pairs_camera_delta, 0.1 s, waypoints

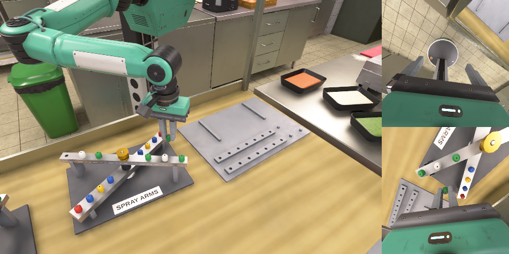R -62 23 634, 0 76 65, -97 -16 19, 14. L 139 -510 905, -1 77 64, -56 53 -64, 110. Base. Camera 549, 1 -76 -65

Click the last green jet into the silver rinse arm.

R: position x=-100 y=-3 z=-29 rotation rx=+0.1 ry=-1.6 rz=-1.5 grip=-14 | L: position x=+1 y=+0 z=+0 rotation rx=+0.5 ry=-0.1 rz=+0.1 | base forward=+1 left=+0 turn_left=+0.0
